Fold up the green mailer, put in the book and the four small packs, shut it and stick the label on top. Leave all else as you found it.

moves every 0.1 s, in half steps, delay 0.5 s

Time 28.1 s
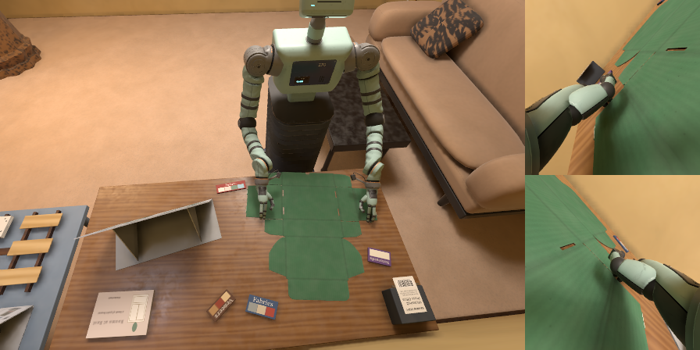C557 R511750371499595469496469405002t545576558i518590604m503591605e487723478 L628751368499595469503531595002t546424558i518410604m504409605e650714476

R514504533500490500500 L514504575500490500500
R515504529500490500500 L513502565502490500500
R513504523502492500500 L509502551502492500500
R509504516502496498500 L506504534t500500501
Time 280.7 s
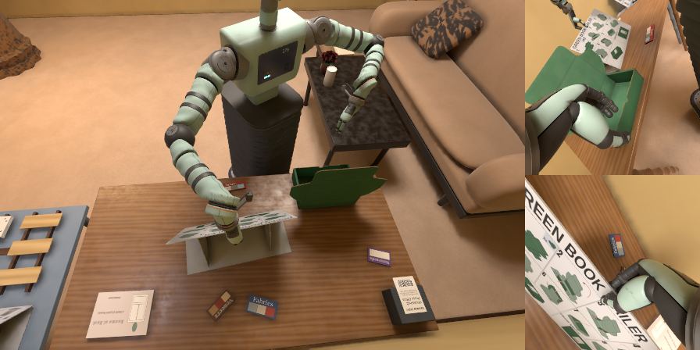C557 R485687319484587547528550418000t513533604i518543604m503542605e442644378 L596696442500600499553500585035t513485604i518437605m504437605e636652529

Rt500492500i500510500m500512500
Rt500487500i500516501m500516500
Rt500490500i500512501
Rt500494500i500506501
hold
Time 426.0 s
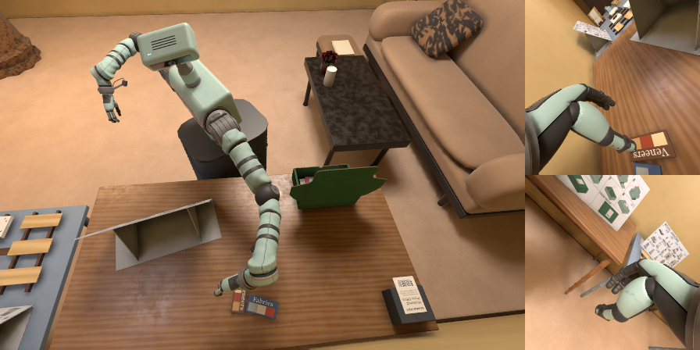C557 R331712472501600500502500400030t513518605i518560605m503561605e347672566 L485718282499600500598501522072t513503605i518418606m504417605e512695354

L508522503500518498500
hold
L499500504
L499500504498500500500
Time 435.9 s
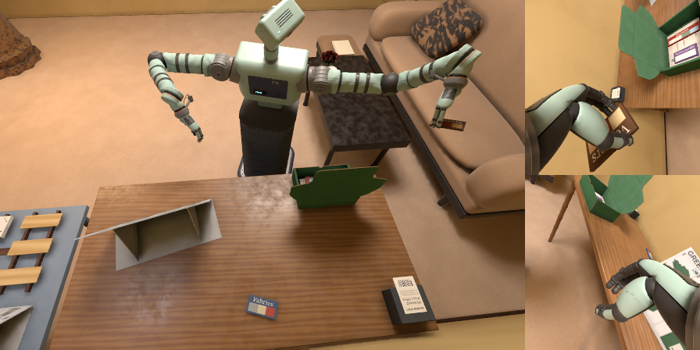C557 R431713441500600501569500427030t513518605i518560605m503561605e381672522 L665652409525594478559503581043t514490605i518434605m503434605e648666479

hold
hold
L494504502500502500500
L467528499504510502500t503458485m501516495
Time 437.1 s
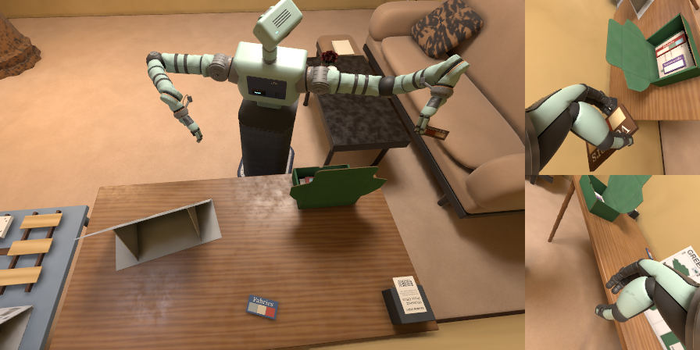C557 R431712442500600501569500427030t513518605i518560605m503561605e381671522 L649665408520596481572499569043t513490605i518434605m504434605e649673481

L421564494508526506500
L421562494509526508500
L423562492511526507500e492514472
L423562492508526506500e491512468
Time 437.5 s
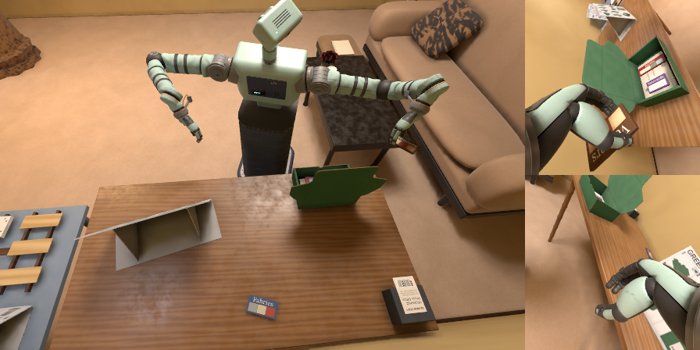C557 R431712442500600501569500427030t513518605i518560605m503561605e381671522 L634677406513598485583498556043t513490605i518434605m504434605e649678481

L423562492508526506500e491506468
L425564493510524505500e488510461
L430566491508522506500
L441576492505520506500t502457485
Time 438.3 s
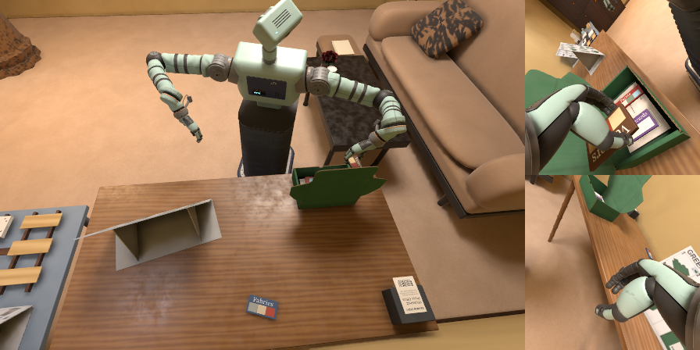C557 R431712442500600501568500427030t513518605i518560605m503561605e381671522 L600705402503600497598498520043t513490605i518434605m504434605e645685469

L500568500
L500552500
L500540500
L498522501t505458485
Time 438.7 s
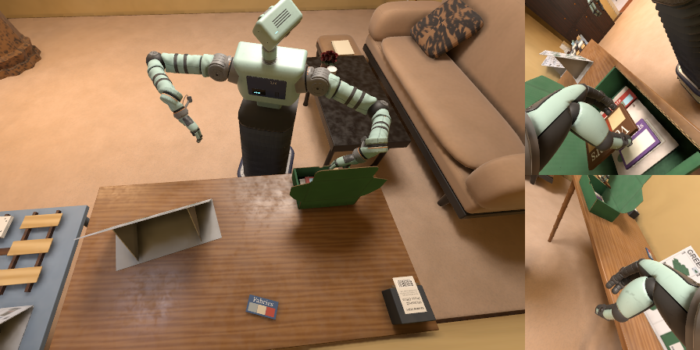C557 R431712442500600501569500427030t513518605i518560605m503561605e381671522 L592724400500600501599500511043t512490605i518434605m504433605e641697466

hold
hold
hold
Lt502477496i499514498m500509498
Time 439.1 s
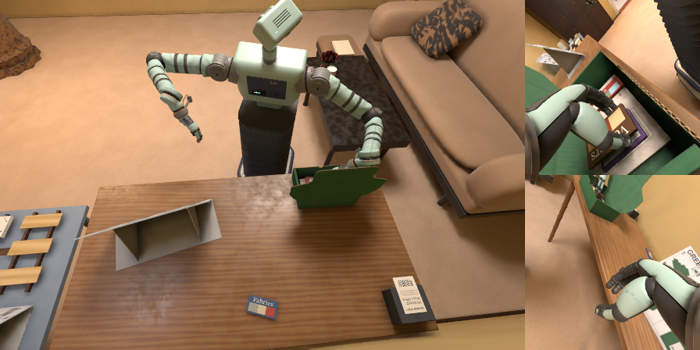C557 R431712442500600501569500427030t513518605i518560605m503561605e381671522 L592738399499600501599500511043t511490605i518434605m504433605e638704467

Lt499500500i500501500m500501500
Lt500501500i500499500m500499500
Lt500501500i500498500m500498500
Lt500501500i500498500m500498500
Lt500501500i500497500m500497500
Lt501507499i500492500m500492500
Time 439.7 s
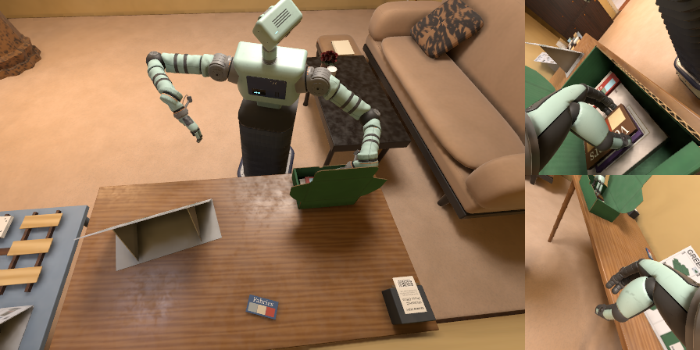C557 R431712442500600501569500427030t513518605i518560605m503561605e381671522 L592740399500600501599500511044t511490605i518434605m504433605e638705467

Lt501505500
Lt501503500i500496500m500496500
Lt501499500m500501500
R489498518500504500500e501514520 L501478502i500501500e502490493
R464488544500514500500e505540556 L501438502m500501500
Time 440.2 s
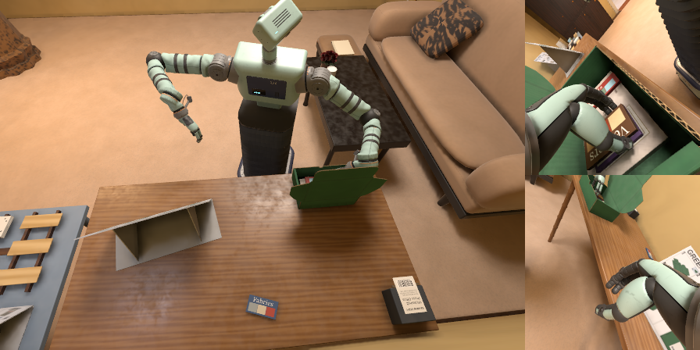C557 R431712442500600501569500427030t513518605i518560605m503561605e381671522 L592740399500600501599500511053t511495604i518429606m504428605e638705467

R445484565500520500500 L500412503t500499500
R439482570500522500500 L498404504
R439482570501522502500 L483414514500496500500
R439482567501522502500 L460436527500488500500
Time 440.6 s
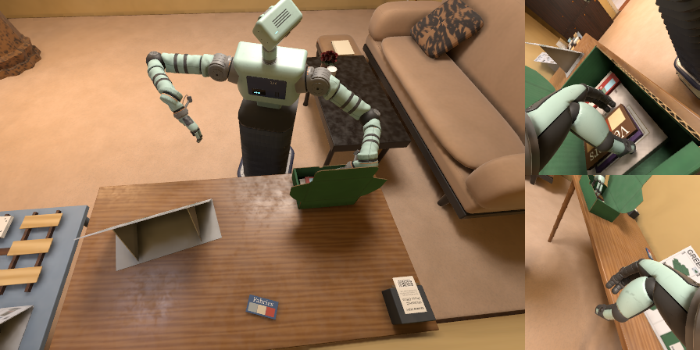C557 R431712442500600501568500427030t513518605i518560605m503561605e381673524 L592739399500600501599500511060t512497604i518425606m504425605e638704467

R441482566501522502500 L440462541500480500500
R442484568503522500500 L426482549501474502500e508486512
R442482568503522500500 L421492552501472502500e504488505
R441482566501520502500 L419494553500472503500e502480499
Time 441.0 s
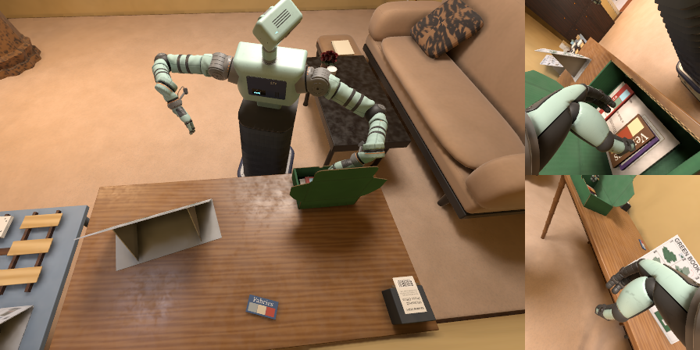C557 R419708455501600500556499417030t513518605i518560605m503561605e386685543 L591720400500600500599500512058t513496604i518425606m504425605e642691465

R455488552501516502500 L437496543500478503500e500480494
R480496525 L470500520
R497500505
hold
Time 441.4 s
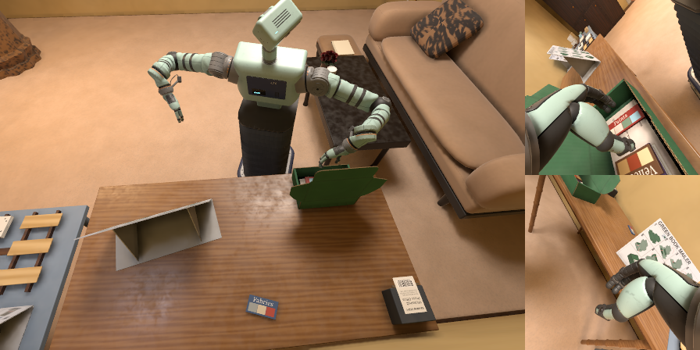C557 R406704470501600500542499409030t513518605i518560605m503561605e394690559 L577712408501600500596499528058t513496604i518425606m504425605e644687467

hold
hold
hold
R501500504 L503502503
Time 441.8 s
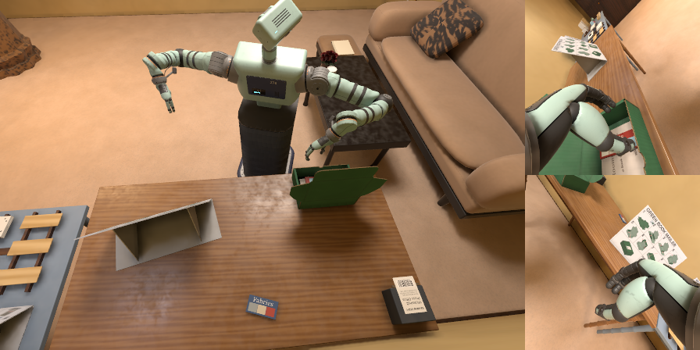C557 R398701479501600500533500406030t513518605i518560605m503561605e397691564 L566711415500600500592500540058t513496604i518425606m504425605e644685466

hold
R501502502
hold
hold
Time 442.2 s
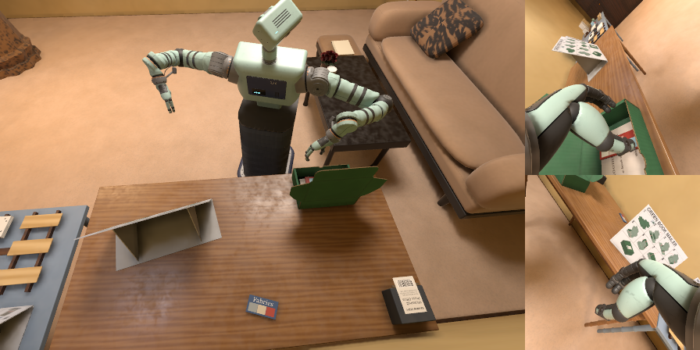C557 R399701479500600500533500406030t513518605i518560605m503561605e397691564 L566711415500600500592500540058t513496604i518425606m504425605e644685467

hold
B502501506
B506503515
B510505526
B514507536
B518509545
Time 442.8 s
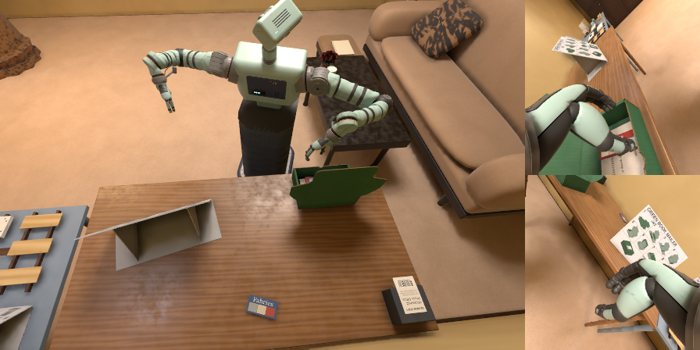C557 R399701479500600500533500406030t513518605i518560605m503561605e397691564 L566711415500600500592500540058t513496604i518425606m504425605e644685467

B521511554
B524513562
B526514568
B527515572
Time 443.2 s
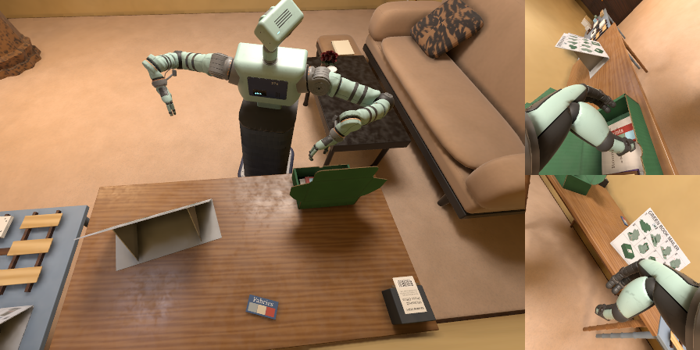C557 R404701465501600500540500408030t513518605i518560605m503561605e396691550 L576711415500600500588500547058t513496604i518425606m504425605e649685472

B528515575
B529516576
B530516577
B529515575
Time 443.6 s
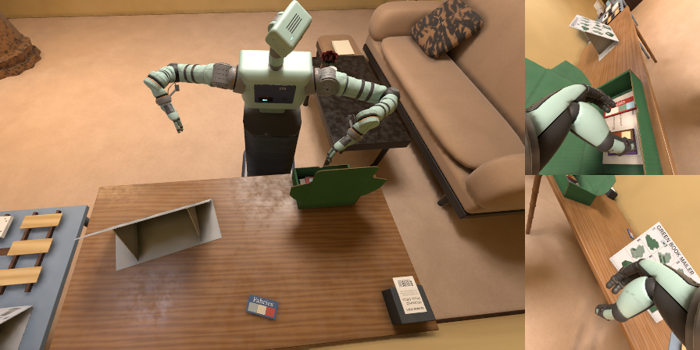C557 R421701433500600501557500418030t513518605i518560605m503561605e397691515 L600711416500600500578500562058t513496604i518425606m504425605e661685486

B527515572
B526514567
B524512561
B520511554
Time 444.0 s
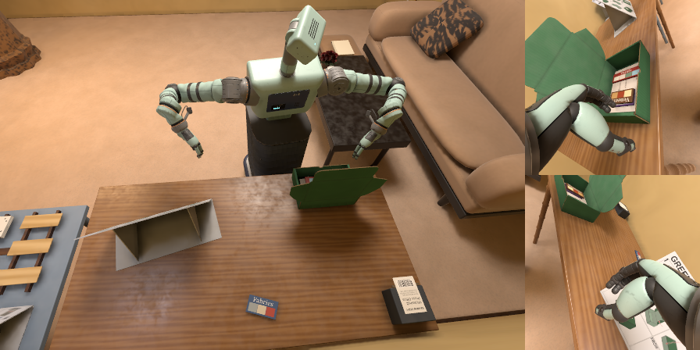C557 R446701403500600501572500431030t513518605i518560605m503561605e408691473 L625711423500600500564500577058t513496604i518425606m504425605e672685507

B517510545
B514507535
B510505526
B506503515
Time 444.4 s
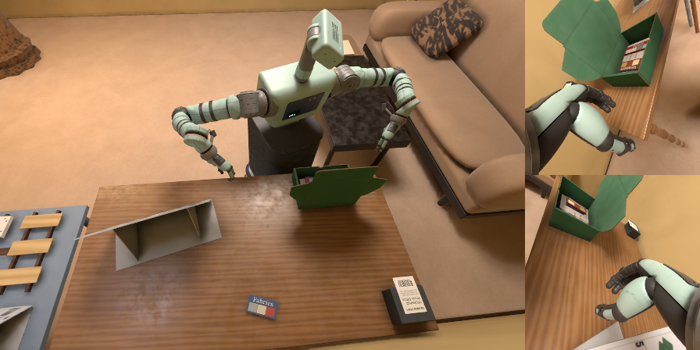C557 R480701377500600501586500448030t513518605i518560605m503561605e426691439 L650711435499600500546500589058t513496604i518425606m504425605e677685526

hold
hold
B500500500
E493501
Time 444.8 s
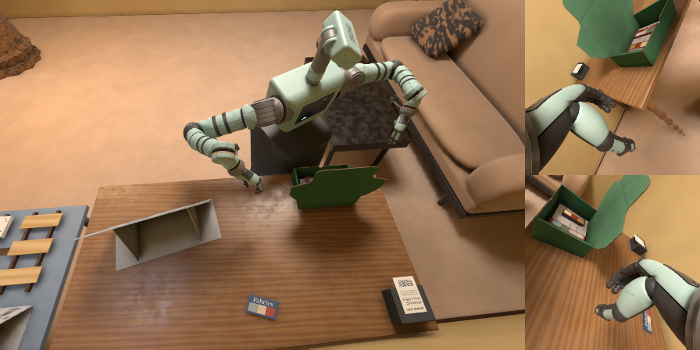C557 R502701366500600501592500460030t513518605i518560605m503561605e439691422 L663711445499600500534500594058t513496604i518425606m504425605e678685538

E475501
E450501
E422502
E395502
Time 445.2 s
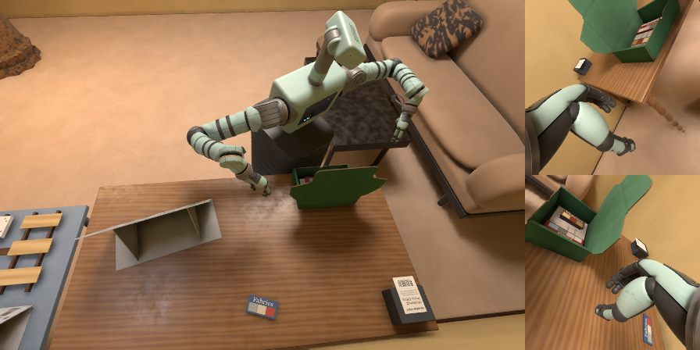C557 R505701365500600500592500462030t513518605i518560605m503561605e440691421 L664711447500600500532500595058t513496604i518425606m504425605e678685539

E372503
E354503
E341504
E333504
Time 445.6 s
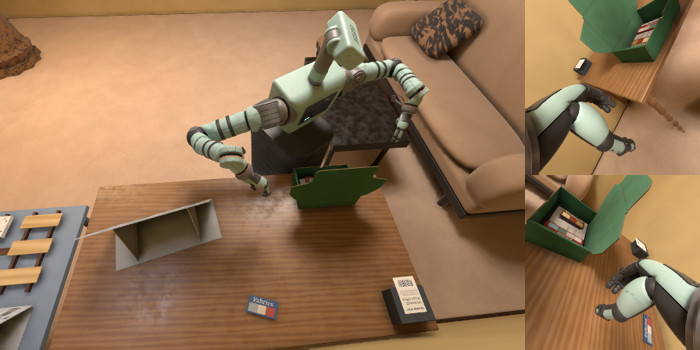C557 R505701364500600501592500462030t513518605i518560605m503561605e441691420 L665711446499600500532500595058t513496604i518425606m504425605e678685539

E331504
E337504
E348504
E364503
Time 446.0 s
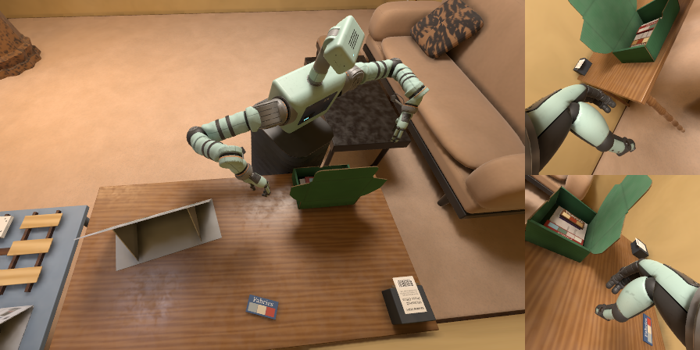C557 R505701364500600501592500462030t513518605i518560605m503561605e440691420 L664711446499600500532500595058t513496604i518425606m504425605e678685539

E385503
E411502
E440501
hold
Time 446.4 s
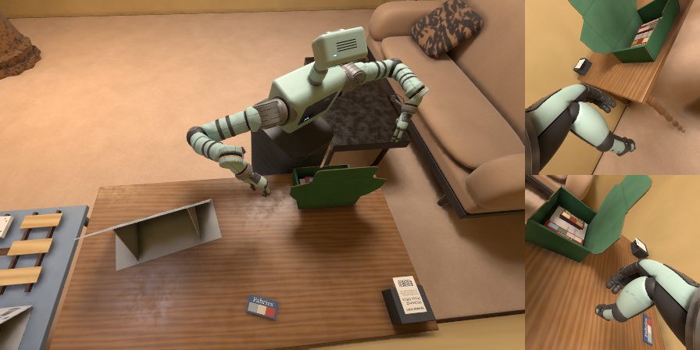C557 R505701364500600501592500462030t513518605i518560605m503561605e440691420 L664711446499600500532500595058t513496604i518425606m504425605e678685539

hold
hold
hold
hold
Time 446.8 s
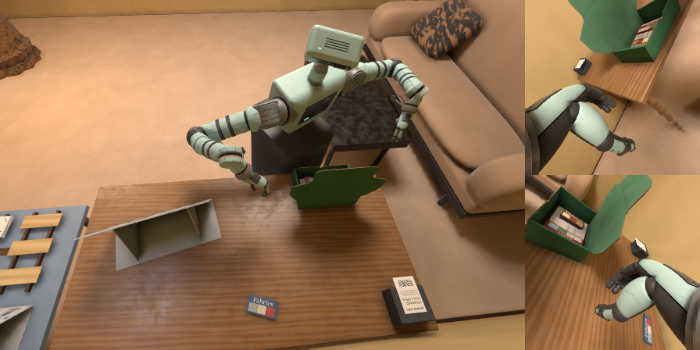C557 R505701364500600501592500462030t513518605i518560605m503561605e440691420 L664711446499600500532500595058t513496604i518425606m504425605e678685539

hold
hold
hold
Re507514488
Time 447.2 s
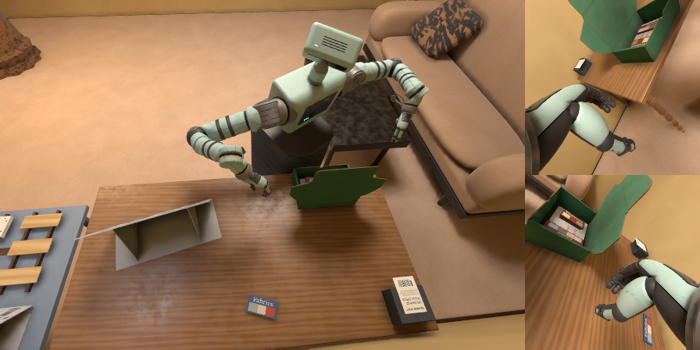C557 R505701364500600501592500462030t513518605i518560605m503561605e440691420 L664711446499600500532500595058t513496604i518425606m504425605e678685539

Re511528482
R505504488500508500500t500495500i500505500m500505500e512520476
R516508460500522500500t500490500i500511500m500510500e510502464
R523512441500532500500t500485500i500516500m500515500e509490458
R523514437500536500500t500482500i500518500m500517500e510484455
R525514435498536501500t500483499i500517499m500517500e511478453
R525512435498536501500t500488499e515476450
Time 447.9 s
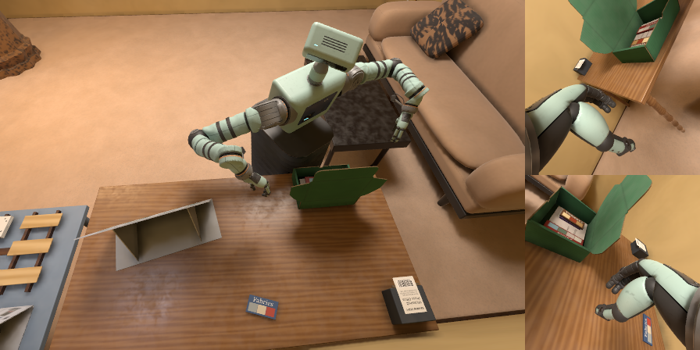C557 R505701364500600500592500461030t513518605i518560605m503561605e443696418 L664711447499600500532500595058t513496604i518425606m504425605e678685539

R525512435498538499500i500505500
R525514435498538499500
R523514435498536501500
R525512435496536501500
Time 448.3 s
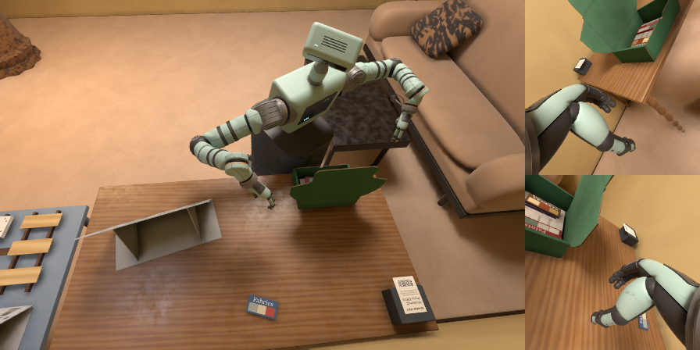C557 R511704349500600501578501437070t513498605i518582605m503581605e445693408 L664711446500600500532500595058t513496604i518425606m504425605e678685539

R525514435498538499500
R524514433498538499500
R521516429498536499500e537438448
R514520425498536499500e544436450
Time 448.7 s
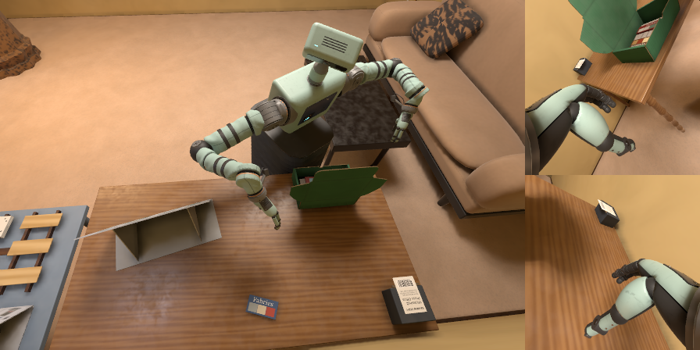C557 R516707334500600502557502418080t512492604i518587605m503586605e449686397 L664711446500600500532500595058t513496604i518425606m504425605e678685539

R503524418496536499500e548462449
R489528412496536499500e546514451 Le501490498
R480534410498534499500
R474540412498528501500
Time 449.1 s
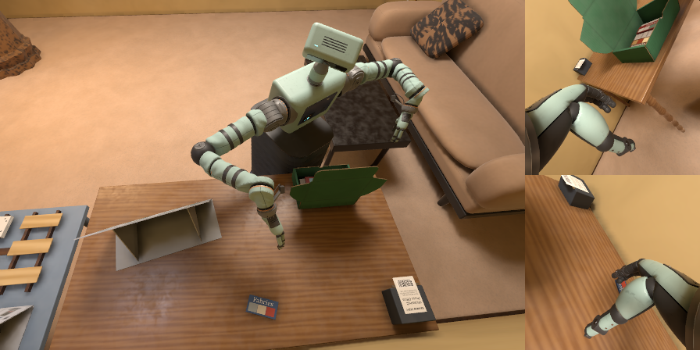C557 R521709320500600502535502406080t512492604i518587605m503587605e456673386 L664711446500600500532500595058t513496604i518425606m504425605e678685539

R469542413496526501500
R465544414496524501500
R463544415496522501500
R463544415496524501500
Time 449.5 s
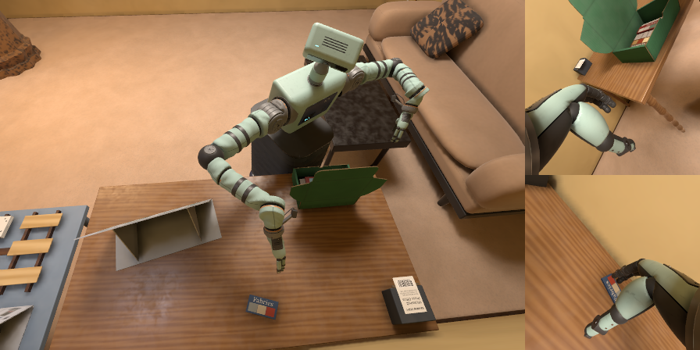C557 R521715301501600501508501400080t512492604i518587605m503587605e466675375 L664711446500600500532500595058t513496604i518425606m504425605e678684539

R470536434498520501500
R487520468
hold
hold
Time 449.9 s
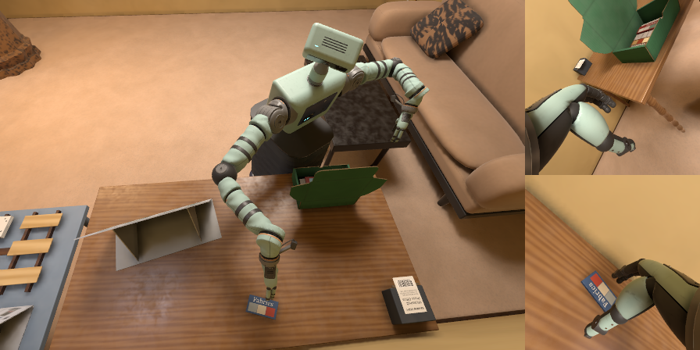C557 R514724281501600501489502401080t512492604i518587605m503587605e479687367 L664711446500600500532500595058t513496604i518425606m504425605e678684539

hold
R498526499
R499552496
R499556498
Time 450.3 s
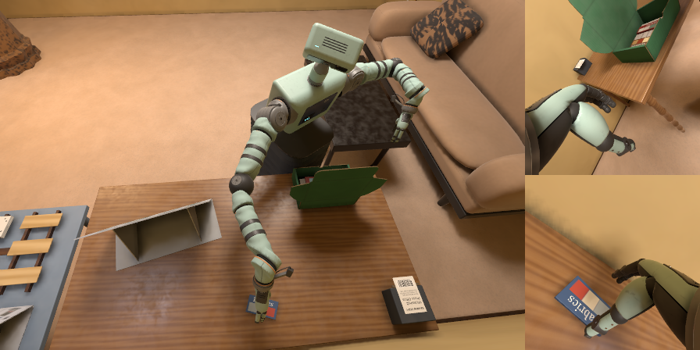C557 R509730270501600501478501402080t512492604i518587605m503587605e489689363 L664711446499600500532500595058t513496604i518425606m504425605e678684539

R498550501
R499544502498500501500
R499540502
R499524502
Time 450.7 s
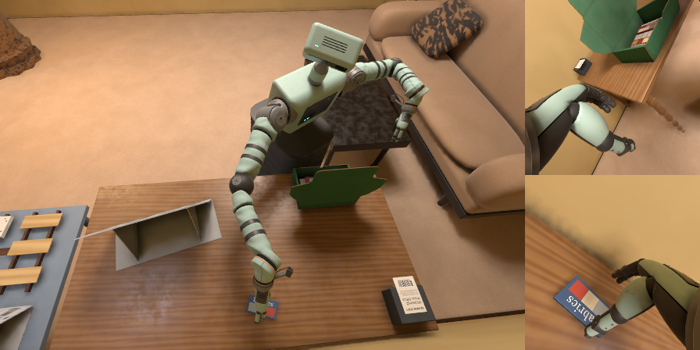C557 R509735269501600501478501402080t512492604i518587605m503587605e490692363 L664711446499600500532500595058t513496604i518425606m504425605e678684539

hold
R501504502
hold
Rt500505500i500497500m500497500
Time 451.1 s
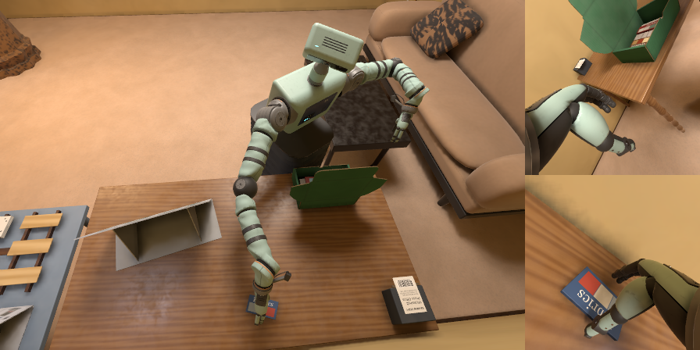C557 R509745269501600500479500402080t512492604i518587605m503587605e492696363 L664711446500600500532500595058t513496604i518425606m504425605e678684539

Rt500510500i500492500m500491500
Rt500513500i500488500m500487500
Rt500513500i500489500m500487501
Rt500513500i500488500m500487501
Rt500506500i500489500m500488500
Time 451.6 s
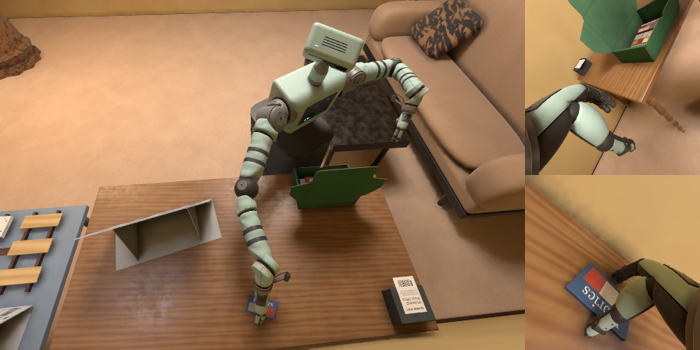C557 R509746269500600500479500402080t512492604i518586605m503587605e493696363 L664711447499600500532500595058t513496604i518425606m504425605e678684539

Rt500501500i500499500m500491500
Rt501518499i500491500m500498500
Rt503536493i499482498m501494499
Rt504547485i499472494m501489498
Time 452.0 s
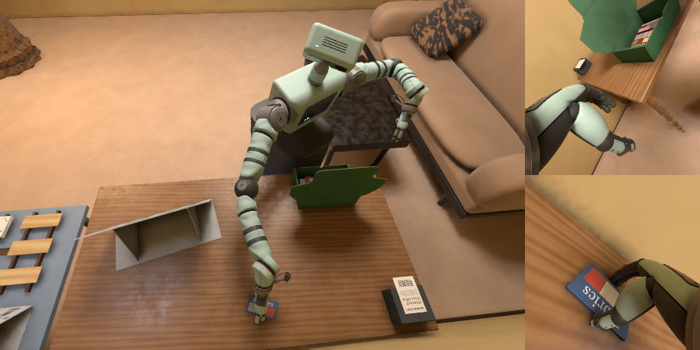C557 R509746269500600499479500402057t513506604i518574605m503577605e493696363 L664711446499600500532500595058t513496604i518425606m504425605e678684539

hold
Ri499470494m500486498
hold
hold
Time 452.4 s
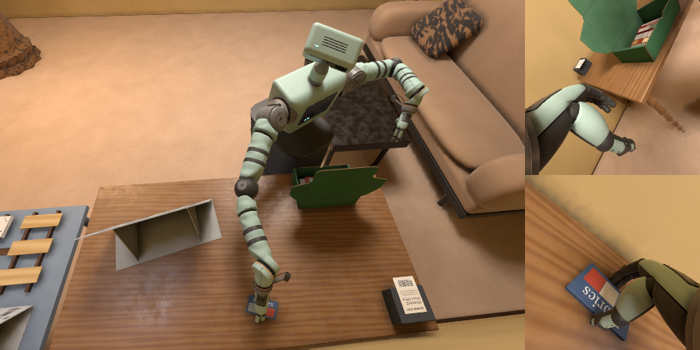C557 R509746269500600499479500402053t513506604i518572606m503572605e493696363 L664711447499600500532500595058t513496604i518425606m504425605e678684539

hold
R499472502
R499440502
R499426502
R499430504
R499456502
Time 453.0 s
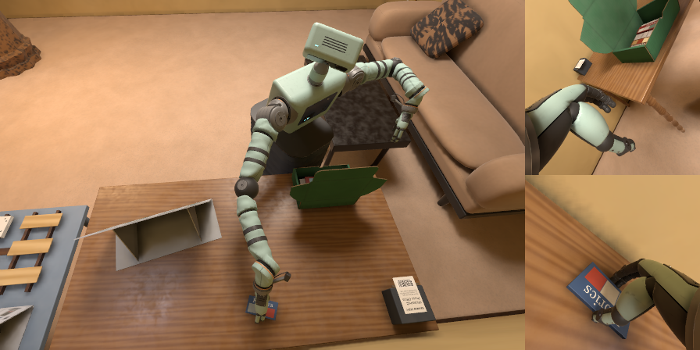C557 R509746269500600500479500402051t512509605i517573605m503573605e493696363 L664711447499600500532500595058t513496604i518425606m504425605e678684539

R501486502
hold
hold
R512484536500490500500
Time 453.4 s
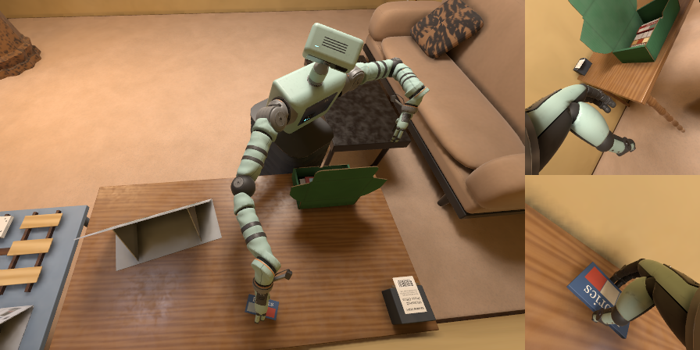C557 R509732269501600500479500402051t512509605i517573605m503573605e489690363 L664711446500600500532500595058t513496604i518425606m504425605e678684539

R527466571500482500500e429478529
R531460585500480500500
R533462586502480499500
R535466584502478499500
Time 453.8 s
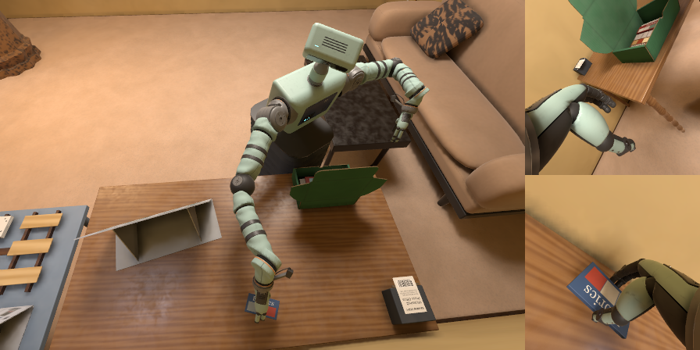C557 R509730269501600500479500402051t512509605i517573605m503573605e489690363 L664711446499600500532500595058t513496604i518425606m504425605e678684539

R535468584502476499500
R529470585504474499500
R523474585504472499500
R515482581504468499500
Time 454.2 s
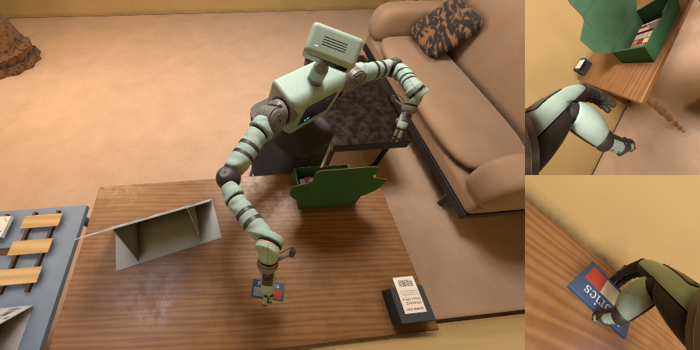C557 R515722285500600499493499400051t512509605i517573605m503573605e473684370 L664711447500600500532500595058t513496604i518425606m504425605e678684539

R510492576504466499500e469456538
R505502569502466499500
R501506560502466499500
R495508556502466499500
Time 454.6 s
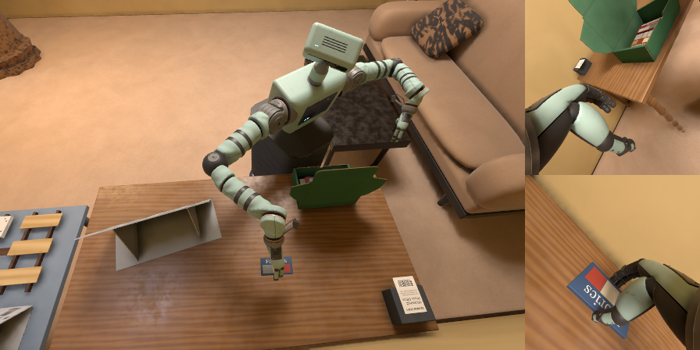C557 R522715304500600499512499401051t512509605i517573605m503573605e463671378 L664711446499600500532500595058t513496604i518425606m504425605e678684539

R492512552502466499500
R490512551502466499500
R490512551502466499500
R492514550500466500500
